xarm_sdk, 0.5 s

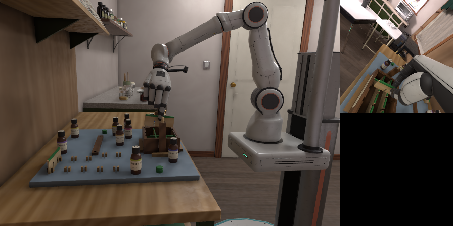R 534 40 150, 12 8 -99, 8 99 9, 0, tips 22 56 176, 24 76 178, 9 64 89, -15 61 79, -31 59 72. Base. Camera 626 1004 365, -13 -97 -21, -99 13 2
arm.set_servo_cartesian([533.9, 40.1, 150.4, 174.7, 6.4, 174.6])
arm.set_gripper_position(0)
arm.move_thumb(21.7, 56.5, 176.1)
arm.move_index(24.0, 75.9, 177.8)
arm.move_middle(9.1, 64.3, 88.6)
arm.move_ring(-14.6, 60.7, 79.4)
arm.move_little(-31.1, 59.2, 71.8)
base.move(0.0, 0.0, 0.0)

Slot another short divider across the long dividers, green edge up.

arm.set_servo_cartesian([531.2, 38.6, 140.9, 175.2, 5.0, 175.4])
arm.set_gripper_position(1)
arm.move_thumb(23.1, 70.9, 171.3)
arm.move_index(26.2, 61.1, 172.1)
arm.move_middle(9.0, 63.8, 88.7)
arm.move_ring(-14.5, 60.4, 79.5)
arm.move_little(-30.3, 58.9, 72.2)
base.move(-0.1, 0.1, 0.0)
